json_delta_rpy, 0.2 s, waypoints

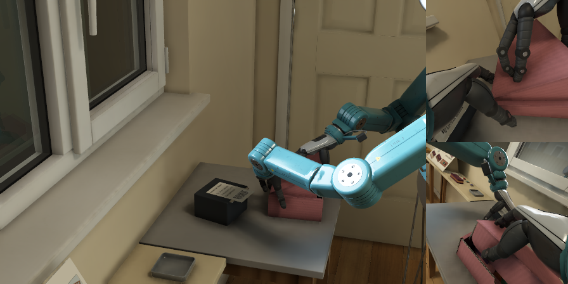R 447 19 102, 7 36 -93, 89 40 22, 71, tips 16 6 125, 22 91 128, 4 94 125. L 534 51 56, -27 -18 -95, -54 84 0, 96, tips 15 10 123, 21 -104 125, 4 -104 125. Base. Camera 255 1615 890, 26 -88 -39, -96 -28 0

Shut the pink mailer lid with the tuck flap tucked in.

{"right": {"position": {"x": -3.4, "y": -1.5, "z": -5.1}, "rotation": {"roll": -1.1, "pitch": 1.5, "yaw": -0.1}, "grip": 0.62, "thumb": {"thumb_x": -1.0, "thumb_y": -0.2, "thumb_z": 0.0}, "index": {"index_x": -1.0, "index_y": 3.1, "index_z": -2.0}, "middle": {"middle_x": -0.1, "middle_y": -1.4, "middle_z": 0.3}}, "left": {"position": {"x": -0.7, "y": -0.3, "z": -0.2}, "rotation": {"roll": 0.0, "pitch": 0.0, "yaw": -0.4}, "thumb": {"thumb_x": 0.4, "thumb_y": 0.0, "thumb_z": 0.0}, "index": {"index_x": 1.5, "index_y": 1.2, "index_z": 1.0}, "middle": {"middle_x": 0.0, "middle_y": -0.3, "middle_z": -0.4}}, "base": {"forward": -0.1, "left": 0.0, "turn_left": 0.0}}
